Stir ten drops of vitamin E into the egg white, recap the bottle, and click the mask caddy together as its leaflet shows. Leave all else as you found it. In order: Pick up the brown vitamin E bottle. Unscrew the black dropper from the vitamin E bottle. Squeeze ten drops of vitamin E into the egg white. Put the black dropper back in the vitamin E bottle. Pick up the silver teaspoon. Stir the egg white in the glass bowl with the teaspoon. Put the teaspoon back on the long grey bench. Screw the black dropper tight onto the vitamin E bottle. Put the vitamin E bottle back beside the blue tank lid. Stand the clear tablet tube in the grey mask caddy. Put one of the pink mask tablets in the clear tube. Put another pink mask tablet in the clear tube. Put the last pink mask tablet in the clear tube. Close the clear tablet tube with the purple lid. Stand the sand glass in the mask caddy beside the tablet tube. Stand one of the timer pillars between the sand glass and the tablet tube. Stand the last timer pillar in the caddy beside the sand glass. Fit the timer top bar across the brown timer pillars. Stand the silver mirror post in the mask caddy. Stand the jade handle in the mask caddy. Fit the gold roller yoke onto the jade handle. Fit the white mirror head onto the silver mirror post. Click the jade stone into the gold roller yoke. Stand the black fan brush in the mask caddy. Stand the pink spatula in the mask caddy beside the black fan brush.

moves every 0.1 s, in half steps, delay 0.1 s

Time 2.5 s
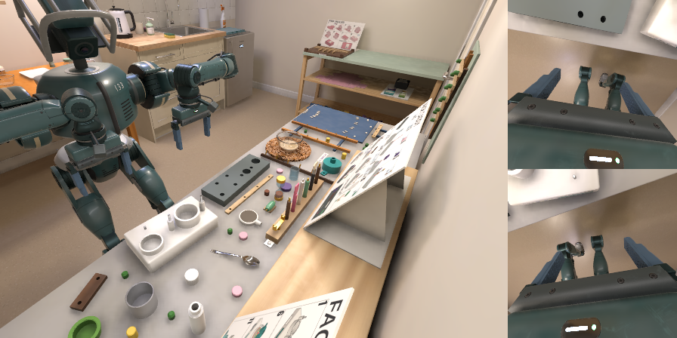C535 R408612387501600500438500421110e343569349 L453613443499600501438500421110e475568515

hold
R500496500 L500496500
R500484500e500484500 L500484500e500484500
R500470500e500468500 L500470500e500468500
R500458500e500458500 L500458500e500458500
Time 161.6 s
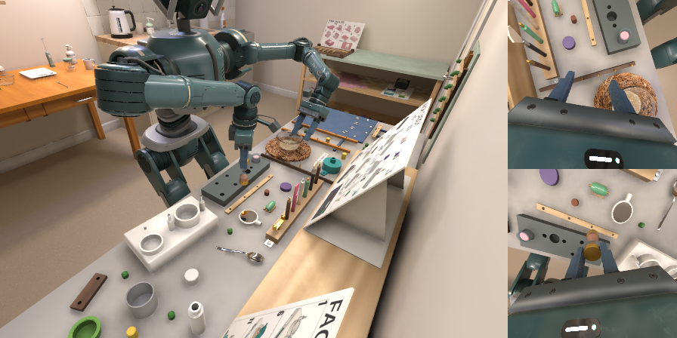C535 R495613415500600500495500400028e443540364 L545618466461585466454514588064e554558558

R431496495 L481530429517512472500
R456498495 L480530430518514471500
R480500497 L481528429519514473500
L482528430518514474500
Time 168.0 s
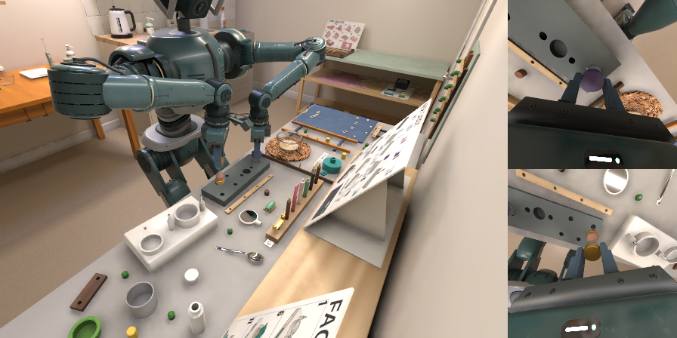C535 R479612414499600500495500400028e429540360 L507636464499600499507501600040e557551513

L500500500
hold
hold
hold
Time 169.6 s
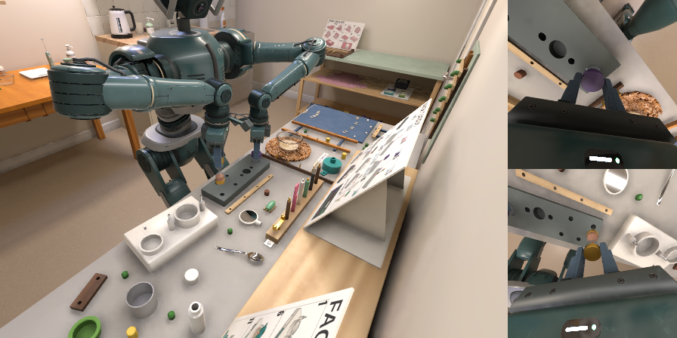C535 R479612414499600500495500400028e429540360 L506636464499600499507501600040e557551513

hold
L498502501
L498506501
L498510501
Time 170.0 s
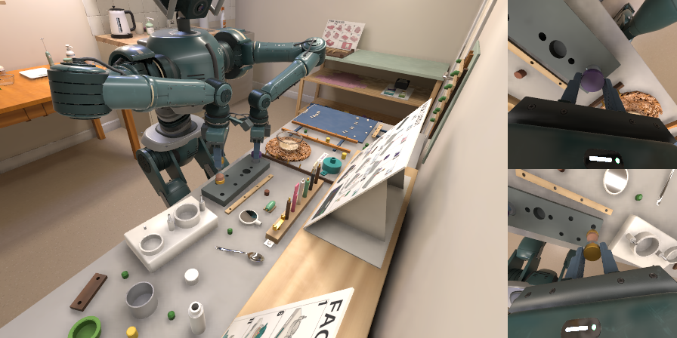C535 R479612414499600500495500400028e429540361 L506636464499600499507501600040e557551513

L500516500
L500520500
L500522500
L498518501
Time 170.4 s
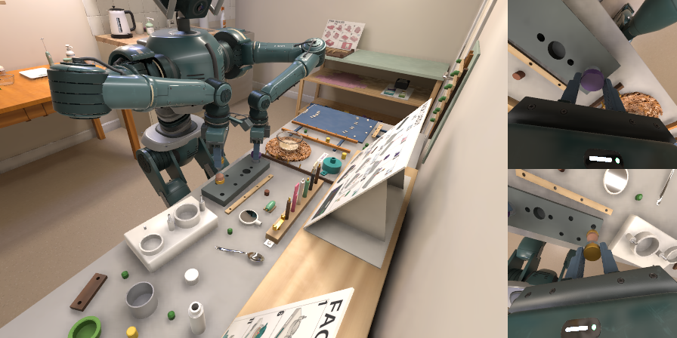C535 R479612414499600500495500400028e429540360 L506638464499600499507501600040e557552512

L498518501
hold
hold
L501508502500500500500
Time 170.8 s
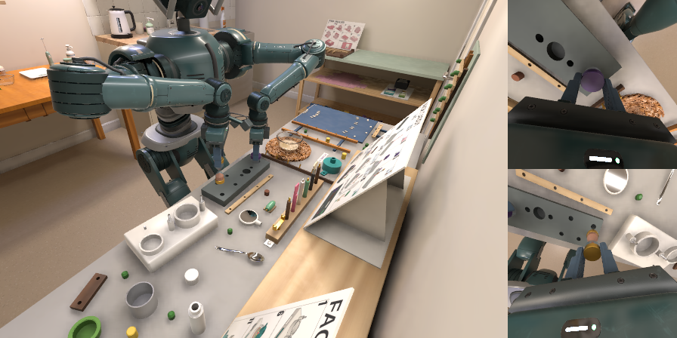C535 R479612414500600500495500400028e429540360 L506638464500600499507501600040e557553512

L498502501500500500514
L498502501
hold
hold
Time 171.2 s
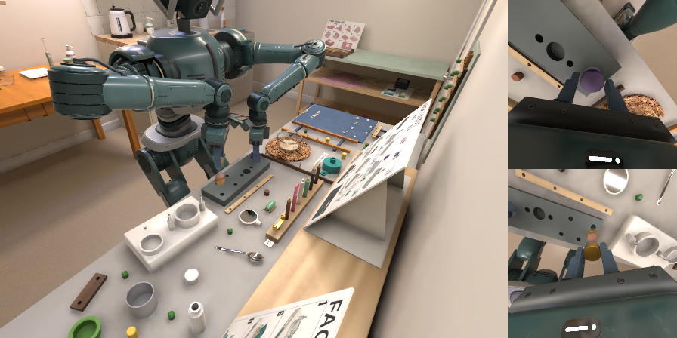C535 R479612414499600500495500400028e429540360 L506638465500600499507501600052e557553512

L500496500
L500486500
R501500502 L503472500
R506502511 L517456500
